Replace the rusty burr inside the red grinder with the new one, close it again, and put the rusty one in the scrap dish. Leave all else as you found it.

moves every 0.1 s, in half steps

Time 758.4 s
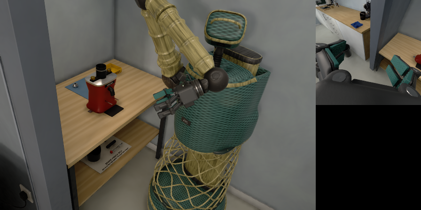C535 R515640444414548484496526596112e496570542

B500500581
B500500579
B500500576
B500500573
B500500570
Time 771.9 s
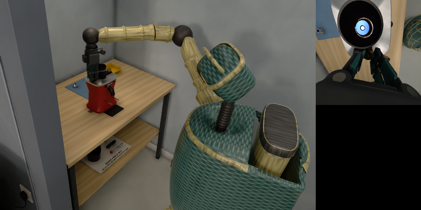C535 R427690578500600500551500414023e545630601

hold
hold
R500498497500500500492
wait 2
R500500497500456500500
R498500499500412500500
R498500499500394500500
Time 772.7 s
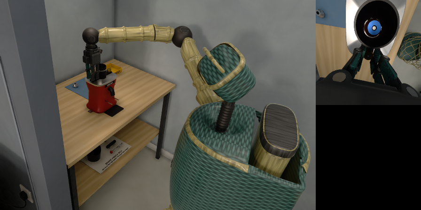C535 R427690578500600500581500441022e545631602

R500500497500392500500e496530512
R500500497500392500500
R500500497500392500500
R500500497500392500500
R500500497498392499500
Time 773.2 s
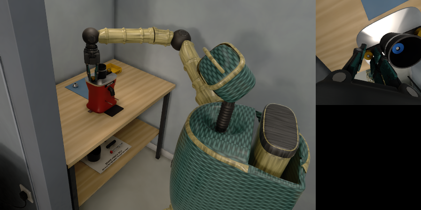C535 R427690578500600500596500526022e544637604

R500500497498392499500
R500500497500394500500e497524508
R500500497500394500500
R500500497500392500500
R500500497500392500500
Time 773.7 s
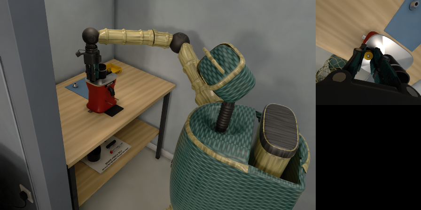C535 R427690578500600500530500595022e544642605

R501500498498394499500
R500500497498394499500e495520506
R500500497498394499500
R500500497498394499500
R501500498498394499500
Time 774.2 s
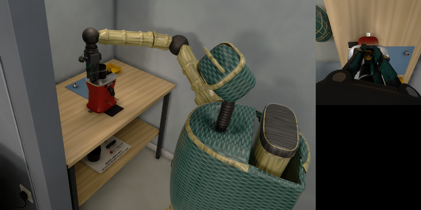C535 R427690578500600501430499571022e543646607

R501500498498392499500
R501500498498394499500e496520505
R501500498498396499500
R501500498498398499500
R498500499500398500500
